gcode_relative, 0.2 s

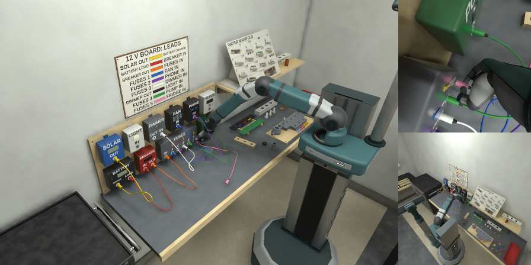R 263 -666 893, 63 -48 -61, -67 7 -74, 2, tips 17 34 106, 19 57 106, 6 45 62. Base. Camera 1275 307 1951, -60 -56 -57, -68 73 0

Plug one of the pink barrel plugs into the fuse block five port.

G91 G1 X0.0 Y0.0 Z0.0 A0.0 B0.0 C0.0 S0.0
M100 (thumb) 1.1 3.2 -2.2
M100 (index) 1.0 -2.1 -2.1
